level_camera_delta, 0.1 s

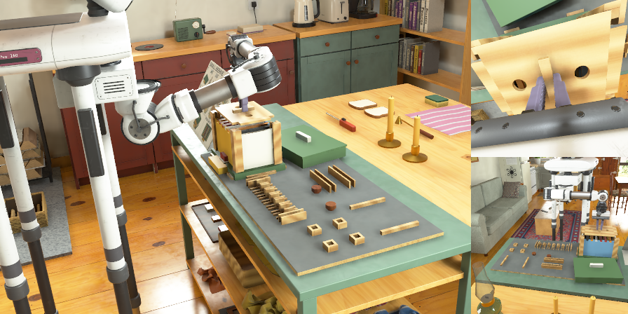R -13 585 1825, 0 100 0, 34 0 -94, 15. Base. Camera 807, -3 39 92, 100 7 0

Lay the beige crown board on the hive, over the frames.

R500503500500500500493 B500500500
